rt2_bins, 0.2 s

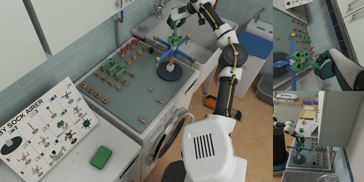R 375 -734 1164, 17 -32 -93, 91 40 3, 10, tips 15 33 124, 24 57 126, 6 58 126, -10 43 55, -22 41 51. Base. Camera 166 278 1901, 24 -57 -79, -92 -39 0

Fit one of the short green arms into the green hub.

0 128 128 120 130 131 126 255 128 128 128 128 128 128 127 127 127 128 128 128 128 128 128 128 128 128
